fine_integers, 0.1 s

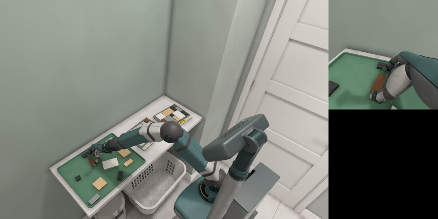R 640 387 35, 3 51 -86, 100 -6 0, 46, tips 15 5 124, 15 89 126, 7 43 74. Base. Camera -173 604 1109, 55 -52 -65, -64 -76 7
64040,38661,3547,-19794,-18720,-5392,4562,1528,532,12408,1497,8852,12586,658,4336,7388,0,0,0

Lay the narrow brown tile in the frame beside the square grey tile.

64044,38577,2631,-19788,-18725,-5392,4538,1524,543,12410,1502,8861,12582,659,4337,7400,-11,0,1
